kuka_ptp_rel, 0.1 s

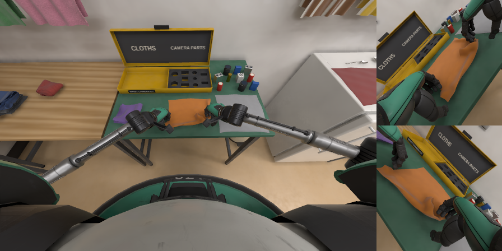R joints 39 51 -71 113 19 -51 54, 437 -112 27, 5 3 -100, 94 34 6, 42, tips 15 19 124, 21 75 125, 4 75 126, -13 76 122, -28 77 109. L joints 12 43 -44 118 12 -58 39, 413 115 27, 6 -2 -100, -95 31 -7, 42, tips 15 -18 124, 21 -75 125, 4 -76 125, -13 -75 122, -28 -78 109. Torso joints 327. Base. Head 0 57. Camera 90 0 567, 50 0 -87, 0 -100 0

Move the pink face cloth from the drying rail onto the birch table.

R: PTP_REL {A1 0.65, A2 0.11, A3 0.32, A4 0.34, A5 1.45, A6 -0.74, A7 -0.49}
R: GRIP(41.4)
L: PTP_REL {A1 0.49, A2 0.02, A3 0.33, A4 0.47, A5 0.78, A6 -1.36, A7 -0.02}
L: GRIP(42.6)
